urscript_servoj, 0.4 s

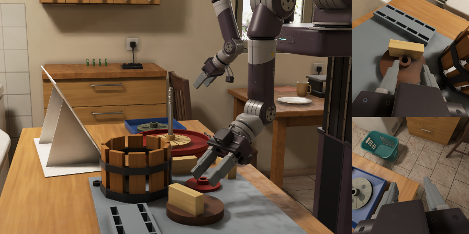R joints 55 34 68 100 0 -64 0, 248 -456 163, 40 -56 -73, -82 -58 0, 54. L joints 26 62 59 61 0 -56 0, 483 392 87, 73 36 -58, 44 -90 0, 46. Torso joints 961. Base. Camera 782 1371 465, -22 -95 -23, -97 22 1
servoj([0.9655, 0.5868, 1.1820, 1.7381, -0.0066, -1.1254, -0.0082]) # right
rq_move(107) # right
servoj([0.4461, 1.0761, 1.0270, 1.0673, 0.0062, -0.9817, 0.0041]) # left
rq_move(130) # left
set_torso([0.961])
set_base([0.000, 0.000, 0.0000])

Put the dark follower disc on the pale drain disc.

servoj([0.9628, 0.5873, 1.1821, 1.7374, -0.0035, -1.1258, -0.0077]) # right
servoj([0.4713, 1.1171, 1.0066, 1.0298, 0.0055, -0.9751, -0.0021]) # left
